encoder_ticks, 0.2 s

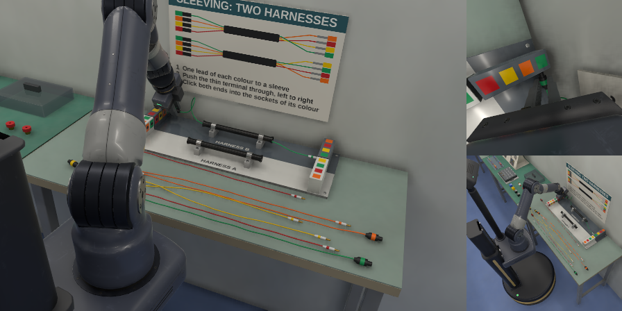R joints -26 53 72 -21 28 126, 651 247 44, 50 6 -86, 86 9 51, 15. Torso joints 456. Base. Camera -381 -430 691, 76 34 -55, 44 -89 6
1754,2651,2866,1814,2361,3482,15,456,0,0,2048

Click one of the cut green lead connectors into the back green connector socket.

1749,2655,2859,1821,2363,3481,0,456,0,0,2048
